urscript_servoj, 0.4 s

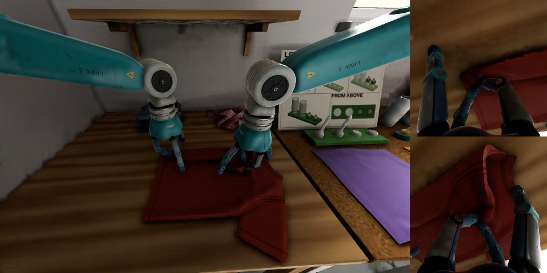R joints 67 46 -90 106 -110 68 70, 388 -176 792, -1 1 -100, -99 -13 0, 0, tips 0 -9 122, 75 0 122, 0 1 117, -75 0 122. L joints 74 14 -87 63 -99 70 -3, 479 23 788, 0 0 -100, 36 -93 0, 0, tips 0 8 121, 83 0 119, 0 -4 118, -75 0 122. Torso joints 470. Base. Head -11 37. Camera 162 -17 1077, 78 -16 -61, -20 -98 0
servoj([1.1636, 0.7947, -1.5654, 1.8458, -1.9133, 1.1839, 1.2288]) # right
rq_move(255) # right
set_thumb([0.000, -0.009, 0.122]) # right
set_index([0.075, 0.000, 0.122]) # right
set_middle([0.000, 0.001, 0.117]) # right
set_ring([-0.075, 0.000, 0.122]) # right
servoj([1.3001, 0.2397, -1.5238, 1.0997, -1.7321, 1.2212, -0.0551]) # left
rq_move(255) # left
set_thumb([0.000, 0.008, 0.121]) # left
set_index([0.083, 0.000, 0.119]) # left
set_middle([0.000, -0.004, 0.118]) # left
set_ring([-0.075, 0.000, 0.122]) # left
set_torso([0.470])
set_base([0.000, 0.000, 0.0000])
set_head([-0.1997, 0.6489])

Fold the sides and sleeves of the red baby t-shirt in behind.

servoj([1.1499, 0.7862, -1.5717, 1.8351, -1.9282, 1.1747, 1.2294]) # right
set_thumb([0.000, 0.015, 0.104]) # right
set_index([0.076, 0.000, 0.122]) # right
set_middle([0.000, -0.022, 0.096]) # right
set_ring([-0.076, 0.000, 0.122]) # right
servoj([1.2904, 0.2354, -1.5292, 1.0930, -1.7379, 1.2119, -0.0569]) # left
set_thumb([0.000, -0.014, 0.104]) # left
set_index([0.085, 0.000, 0.118]) # left
set_middle([0.000, 0.022, 0.096]) # left
